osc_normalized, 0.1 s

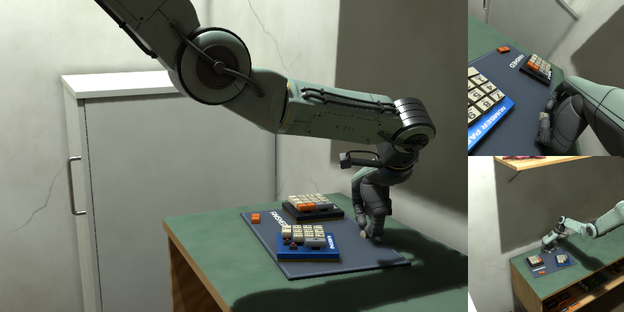R 700 37 14, 1 0 -100, 39 92 1, 9, tips 22 36 129, 24 76 131, 8 52 89, -13 48 79. Camera 62 -713 394, 42 88 -23, 90 -44 -2

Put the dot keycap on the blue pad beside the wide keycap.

[0.004, -0.002, -0.008, 0.000, 0.000, 0.000, 0.83, 0.000, 0.000, 0.000, 0.000, 0.000, 0.000, 0.000, 0.000, 0.000, 0.000, 0.000, 0.000]
